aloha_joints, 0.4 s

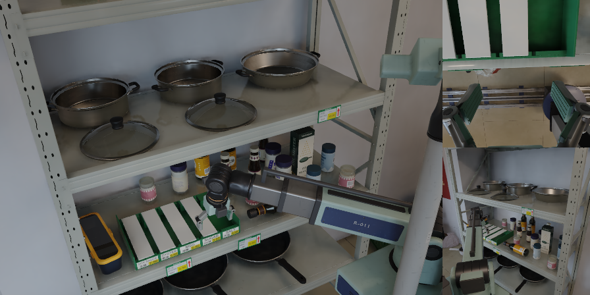R joints -50 100 77 67 -12 -90 50, 496 454 123, 28 -1 -96, -2 -100 0, 96. Torso joints 628. Base. Camera -533 889 1075, 78 -36 -51, -44 -89 -5
[-0.870, 1.745, 0.077, 0.067, -0.216, -1.566, 0.869, 1.00, 0.628, 0.000, 0.000, 0.000]

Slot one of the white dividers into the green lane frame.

[-0.775, 1.730, 0.067, 0.057, -0.086, -1.392, 0.828, 0.80, 0.628, 0.000, 0.000, 0.000]
